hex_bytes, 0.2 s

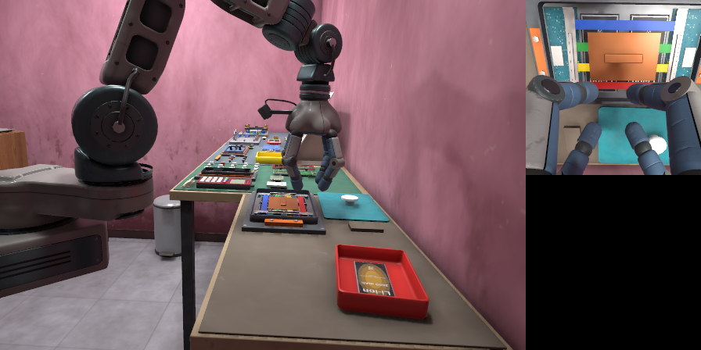R 101 163 717, 0 100 0, 73 0 68, 50, tips 0 -35 158, 33 0 158, 0 33 158, -33 0 158. Base. Camera 240, 1 21 98, 100 -3 0

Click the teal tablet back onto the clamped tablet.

7B3A517EE80E80B80F9F4800800800800800800800800800800800800800800800
